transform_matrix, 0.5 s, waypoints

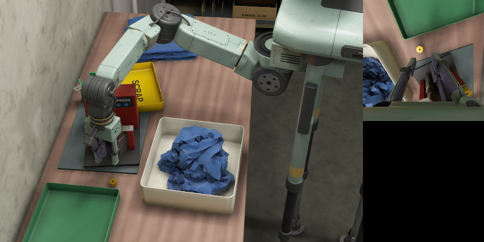R 621 375 105, 0 0 -100, 99 -14 0, 35. Base. Camera 31 1442 1354, 24 -69 -68, -95 -30 -2
matrix: 0.137 0.991 0.002 0.621 0.991 -0.137 0.004 0.375 0.004 0.002 -1.000 0.105; gripper: 0.035
base: 0.000 0.000 0.000

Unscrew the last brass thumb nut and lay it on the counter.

matrix: 0.910 0.415 0.005 0.665 0.415 -0.910 0.003 0.337 0.006 -0.001 -1.000 0.145
